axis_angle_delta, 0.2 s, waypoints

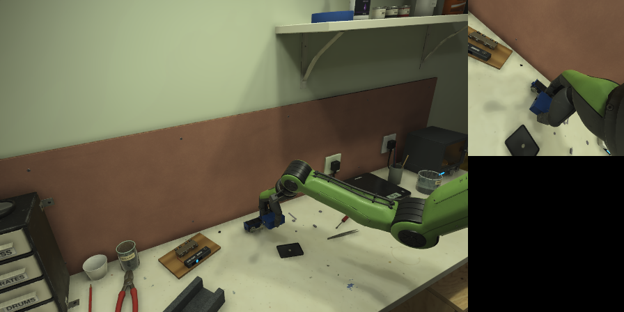R 605 -356 92, -4 -3 -100, 86 -52 -2, 33, tips 15 22 125, 21 70 126, 4 69 126, -13 68 122. Camera 346 354 652, 43 -81 -40, -89 -45 -6

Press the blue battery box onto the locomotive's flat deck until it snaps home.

position: 4.2 -1.5 0.8; rotation: 0.02 0.01 1.00 0.5; gripper: 1.8; thumb: 0.1 3.6 -1.3; index: -0.1 -2.2 -0.7; middle: 0.0 -1.1 -0.4; ring: 0.1 -0.6 -0.2
